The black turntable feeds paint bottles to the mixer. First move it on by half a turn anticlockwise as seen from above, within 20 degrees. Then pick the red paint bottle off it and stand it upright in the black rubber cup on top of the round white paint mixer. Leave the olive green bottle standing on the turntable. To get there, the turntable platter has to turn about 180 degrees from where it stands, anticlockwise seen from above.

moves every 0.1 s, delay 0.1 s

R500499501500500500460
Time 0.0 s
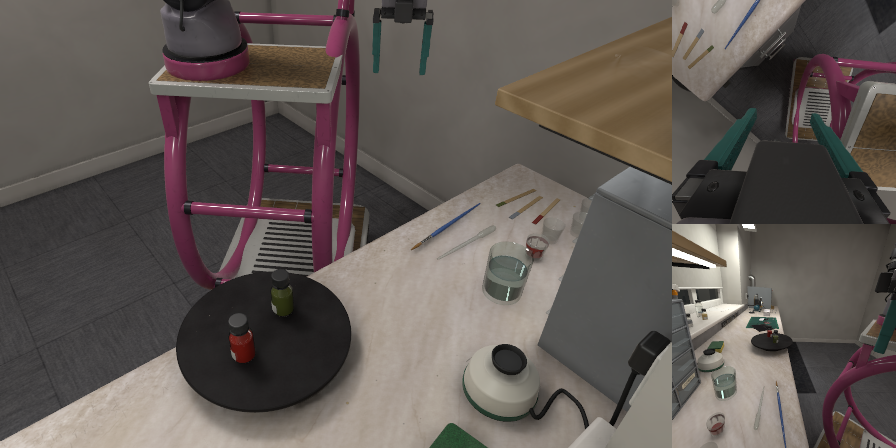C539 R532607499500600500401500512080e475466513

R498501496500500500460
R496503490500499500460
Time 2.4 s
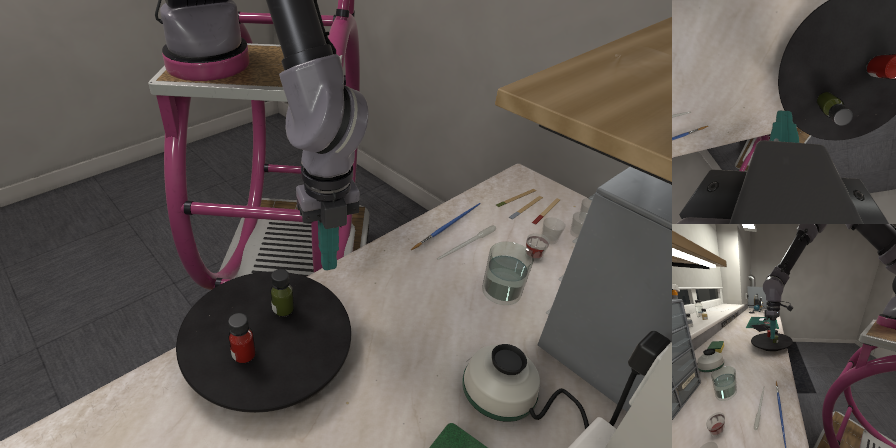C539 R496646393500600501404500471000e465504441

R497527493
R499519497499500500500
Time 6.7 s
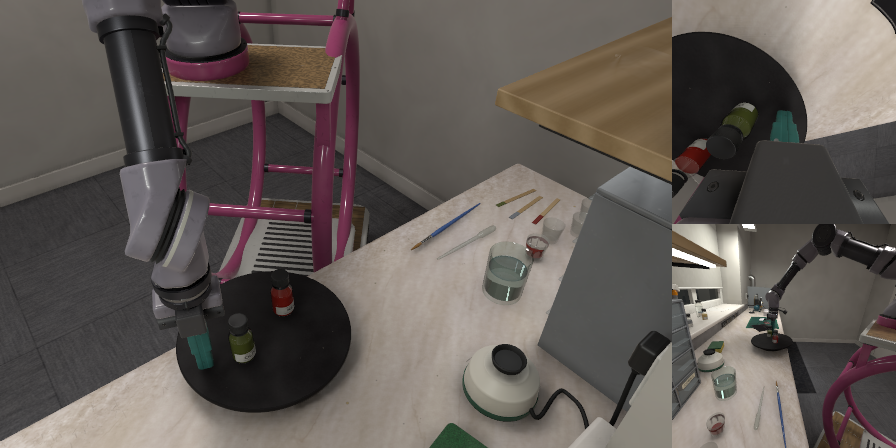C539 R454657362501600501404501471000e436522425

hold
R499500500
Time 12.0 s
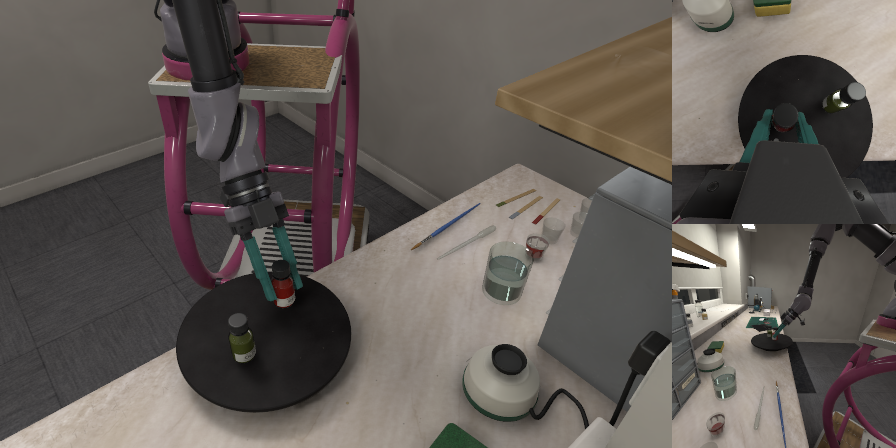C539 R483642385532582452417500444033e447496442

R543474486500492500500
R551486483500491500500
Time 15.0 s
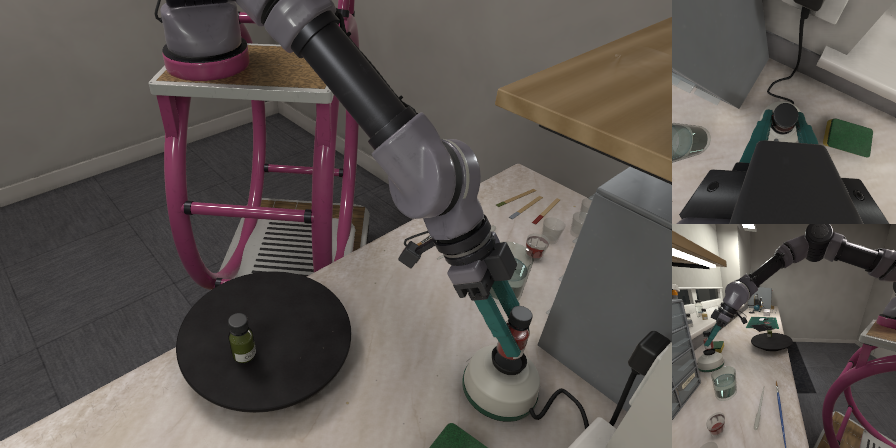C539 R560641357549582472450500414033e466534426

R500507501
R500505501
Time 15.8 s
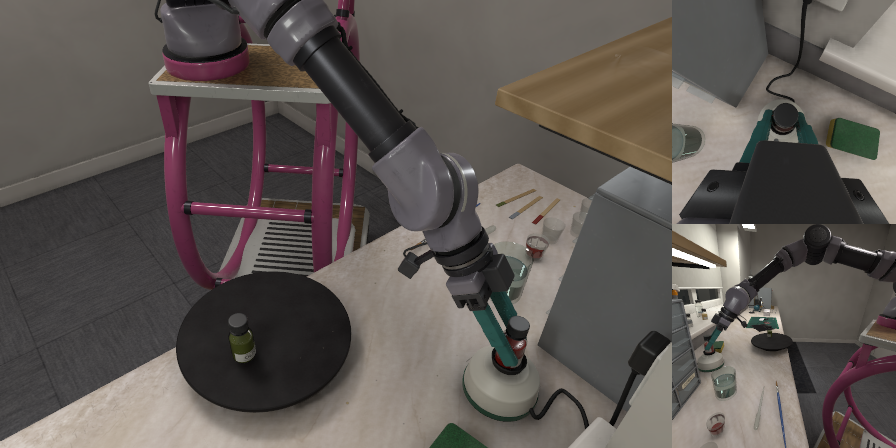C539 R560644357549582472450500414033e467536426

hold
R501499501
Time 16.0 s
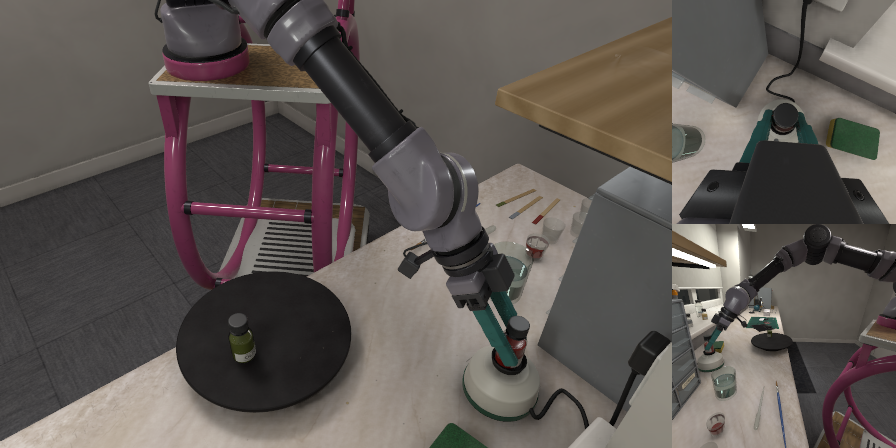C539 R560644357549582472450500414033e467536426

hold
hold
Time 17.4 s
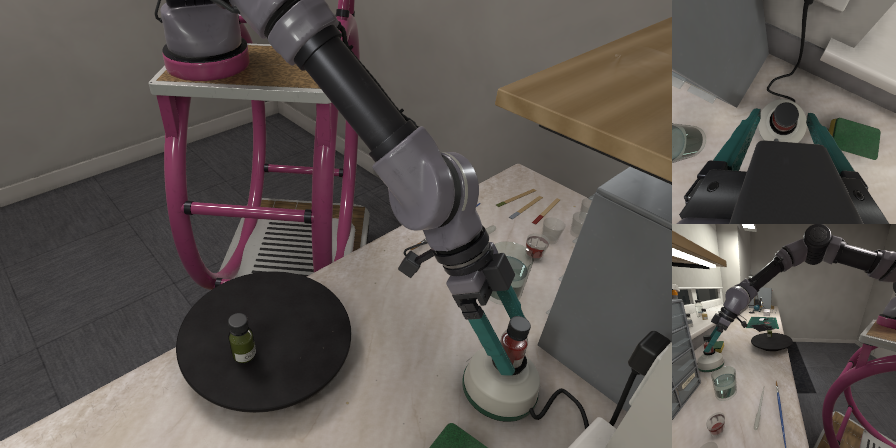C539 R559644358549582472450500414068e467535426

R481486511
R474481515
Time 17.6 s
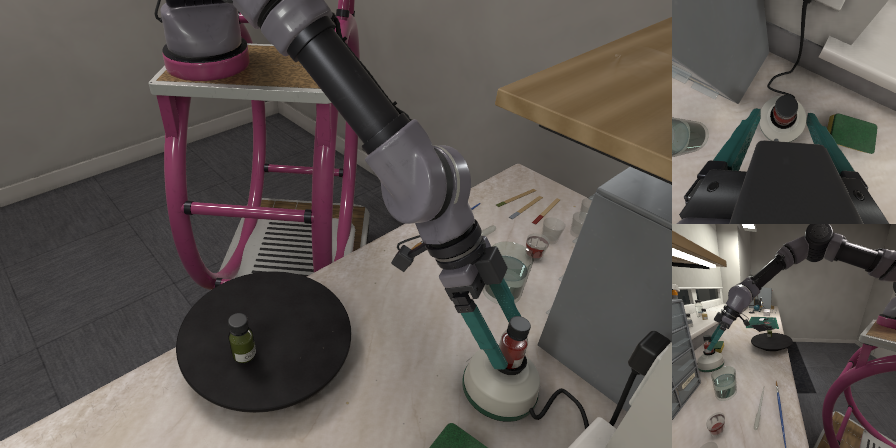C539 R555641360549582471450500414068e464530427

R469477519
R468476519
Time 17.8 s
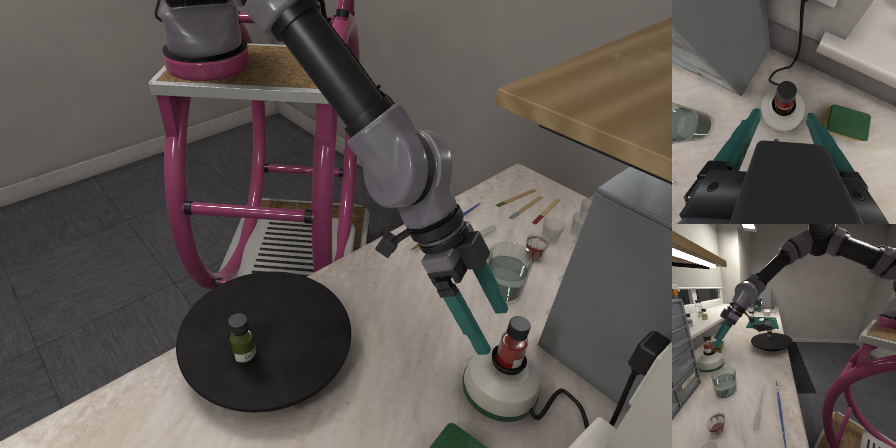C539 R549637363549582471450500414068e459522428

R472479518500500500500
R479484514
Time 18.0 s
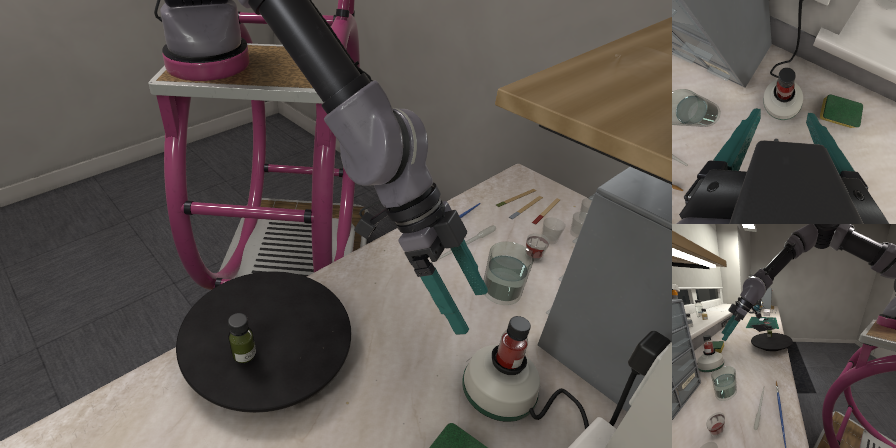C539 R543632367549582471450500414068e454515430

R486489509
R492493506
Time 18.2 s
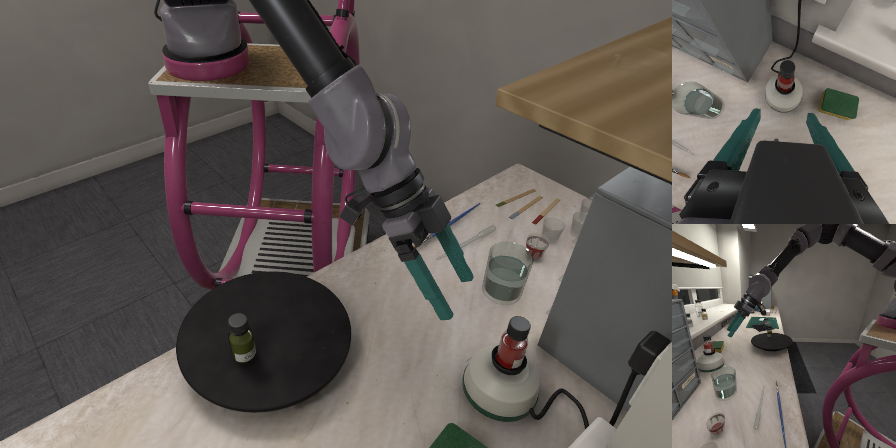C539 R540630369549582471449500414068e452512432

hold
hold
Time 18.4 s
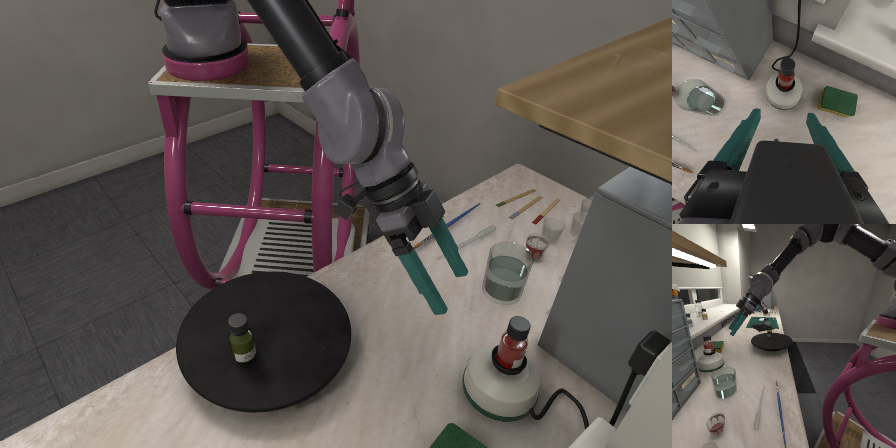C539 R539629370549582471449500414068e451511432

hold
hold
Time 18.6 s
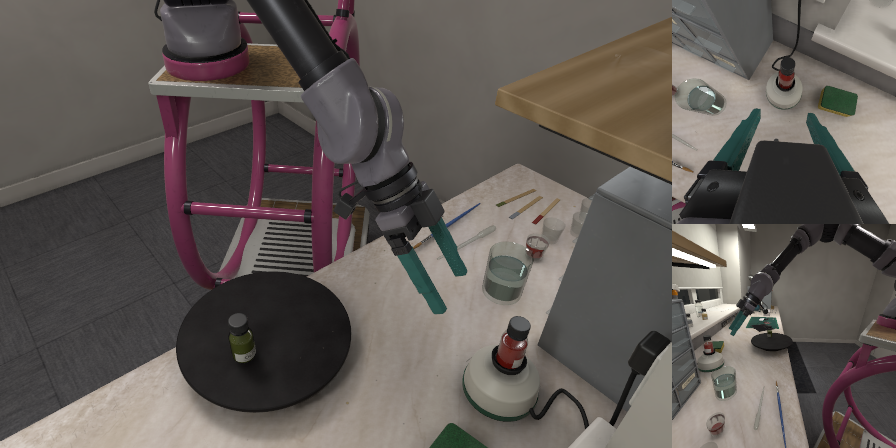C539 R539629370549582471450500414068e451511432

hold
R500499501
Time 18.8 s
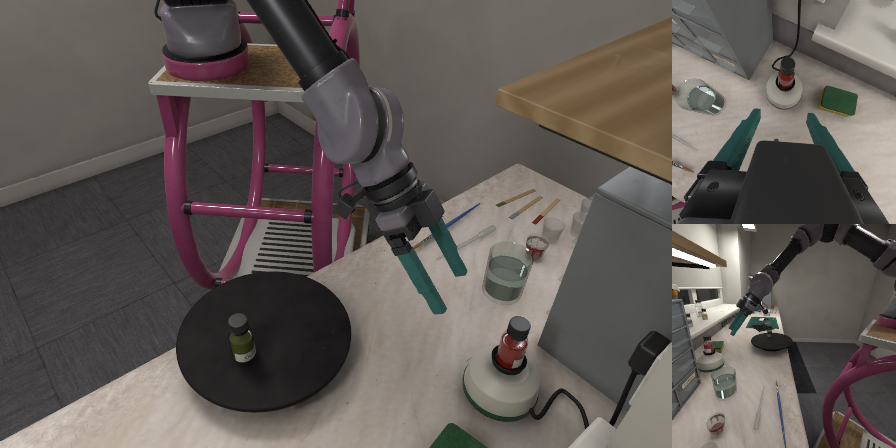C539 R539629370549582471450500414068e451511432

hold
hold
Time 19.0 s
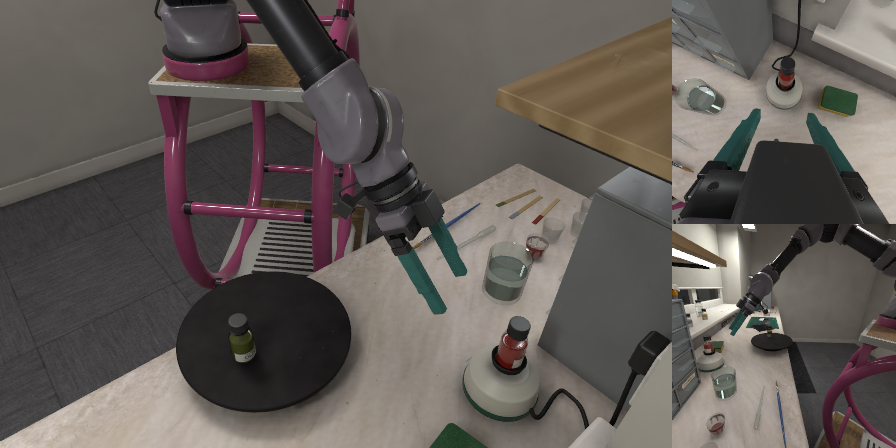C539 R539630370549582471450500414068e451511432

hold
hold
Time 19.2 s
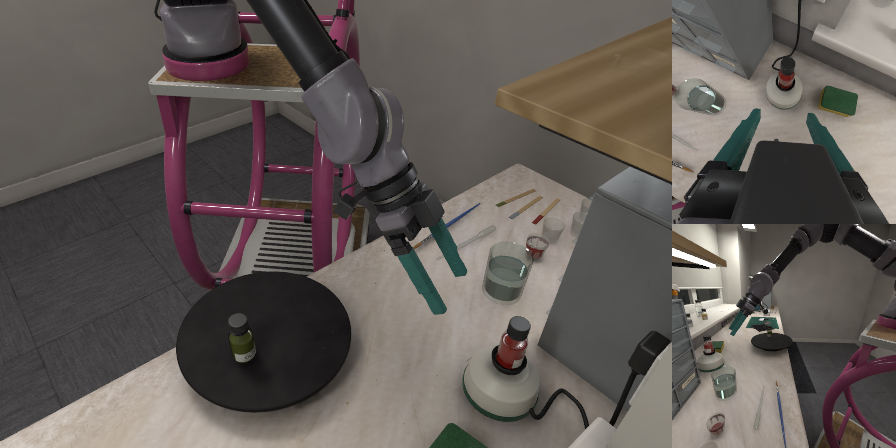C539 R539630370549582471450500414068e451511432

done
